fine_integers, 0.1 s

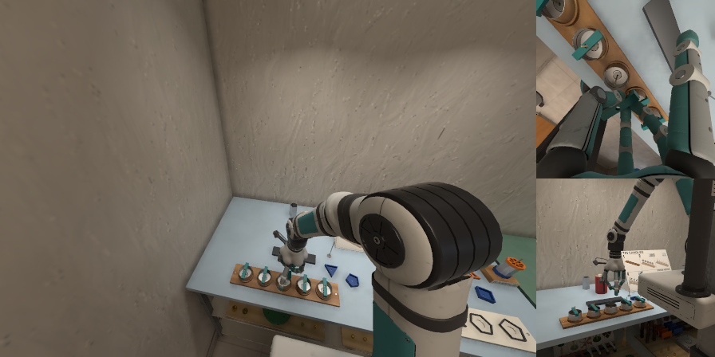R 419 187 976, 0 3 -100, -1 -100 -3, 12, tips 0 -14 146, 100 -32 140, 9 11 146, -8 11 146, -88 -29 145. Base. Camera 26 207 1709, 79 15 -59, 19 -98 0
41950,18682,97605,-31107,162,60,1209,0,-1438,14605,9990,-3241,14001,887,1089,14628,-781,1127,14588,-8846,-2868,14510,0,0,0

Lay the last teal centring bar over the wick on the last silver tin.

42027,18692,97574,-31099,164,69,0,0,-616,14166,9975,-3232,14048,813,501,14383,-586,456,14297,-8855,-2869,14503,-13,1351,-4
